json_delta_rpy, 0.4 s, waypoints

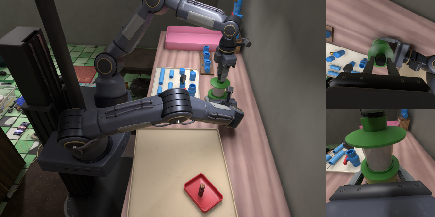R 566 183 865, -16 91 -37, 98 18 0, 89. L 566 181 996, 0 0 -100, 28 -96 0, 36. Base. Camera 398 -681 1587, -7 73 -68, 99 11 0

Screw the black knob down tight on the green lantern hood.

{"right": {"position": {"x": -0.6, "y": -0.5, "z": -3.4}, "rotation": {"roll": -0.3, "pitch": 0.0, "yaw": 0.0}, "grip": 0.72}, "left": {"position": {"x": 0.4, "y": 0.8, "z": 0.4}, "rotation": {"roll": 0.1, "pitch": 0.2, "yaw": 52.6}}, "base": {"forward": 0.2, "left": 0.5, "turn_left": 0.0}}
